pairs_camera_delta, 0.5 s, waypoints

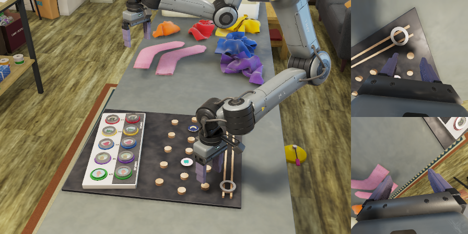R -152 -308 1580, 1 83 56, -69 41 -60, 94. L 99 164 1169, 1 83 56, -71 39 -58, 58. Base. Camera 859, -1 -83 -56

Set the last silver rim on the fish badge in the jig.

R: position x=+0 y=+0 z=+0 | L: position x=+58 y=+22 z=+5 rotation rx=+0.2 ry=+0.0 rz=+0.0 | base forward=+0 left=+0 turn_left=+0.0
